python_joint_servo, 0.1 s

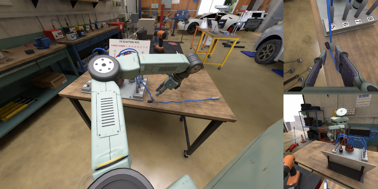R joints 7 115 91 99 85 109 -138, 585 -356 959, 41 30 -86, 59 -81 0, 25. Torso joints 611. Base. Head -29 41. Camera 230 -40 1349, 66 -36 -66, -48 -88 0
arm.servo_j([0.121, 2.014, 1.585, 1.728, 1.482, 1.908, -2.410])
arm.gripper.move(0.025)
torso.move(0.611)
base.move(0.000, 0.000, 0.000)
head.move(-0.499, 0.722)

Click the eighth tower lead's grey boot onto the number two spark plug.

arm.servo_j([0.124, 2.023, 1.615, 1.771, 1.531, 1.896, -2.454])
head.move(-0.498, 0.722)
